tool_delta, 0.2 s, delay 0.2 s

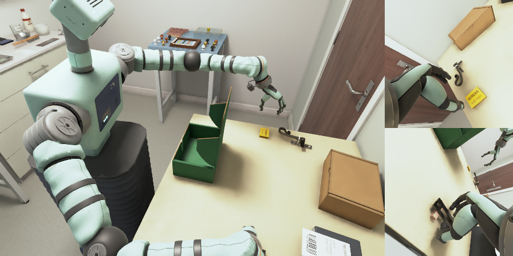R 168 669 274, 24 97 -8, 32 0 95, 23, tips 14 15 90, 13 64 92, 5 37 62. L 336 545 787, 0 100 0, -95 0 32, 57, tips 13 -4 104, 18 -74 105, 3 -74 105. Base. Camera 677, 1 63 77, 100 -1 0

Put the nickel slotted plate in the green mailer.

R500500506500500500499t500501500i500499500m500500500 L500500500500500500501t500500500i500500500m500500500 B500500500
